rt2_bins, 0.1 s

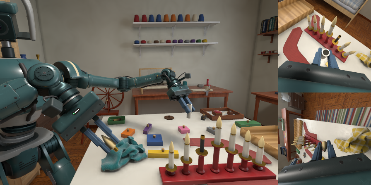R 528 -2 1019, 61 29 -74, -36 -73 -58, 17. L 622 424 991, 62 -31 -72, -45 -89 -1, 20. Base. Camera 754 -232 1206, -51 84 -20, 86 52 -3

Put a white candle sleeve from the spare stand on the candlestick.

0 128 128 128 128 128 128 222 137 112 132 130 128 115 218 128 128 128
